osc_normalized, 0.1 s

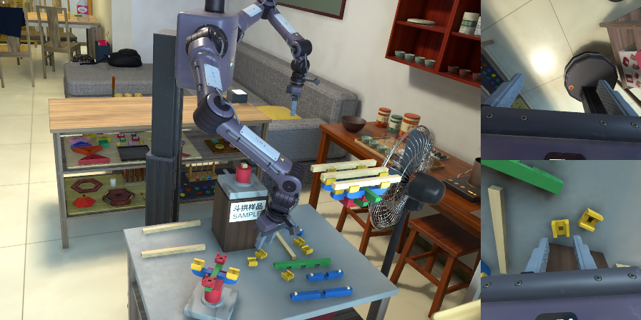R 356 -436 60, -19 17 -97, -66 -75 0, 35. L 398 331 290, 0 0 -100, 0 -100 0, 110. Base. Camera 357 -1580 854, -8 91 -41, 99 14 10

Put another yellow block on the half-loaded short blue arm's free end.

[0.000, 0.000, 0.000, 0.000, 0.000, 0.000, 0.36, 0.000, 0.000, 0.000, 0.000, 0.000, 0.000, -1.00, 0.000, 0.000, 0.000]
